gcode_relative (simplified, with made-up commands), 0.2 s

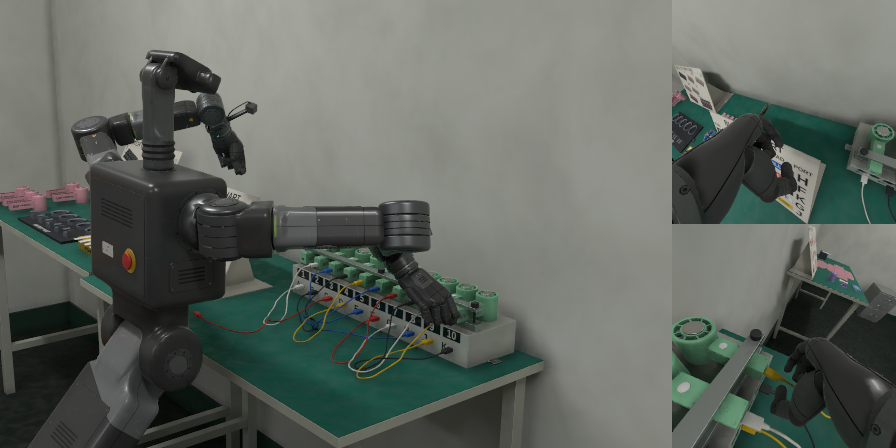R 528 -293 100, 34 0 -94, 0 -100 0, 11, tips 18 28 107, 17 66 108, 6 43 74, -10 40 66, -22 39 59. L 473 427 321, 14 -26 -96, -65 -75 10, 13, tips 17 -27 107, 17 -67 108, 7 -43 74, -10 -40 66, -22 -40 59. Base. Camera -778 -1542 776, 61 76 -25, 78 -62 1

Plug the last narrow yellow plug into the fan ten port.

T1 G91 G1 X1.4 Y0.7 Z0.2 A0.0 B0.0 C0.0 S11.7
T2 G91 G1 X0.0 Y0.0 Z0.0 A0.0 B0.0 C0.0 S13.5
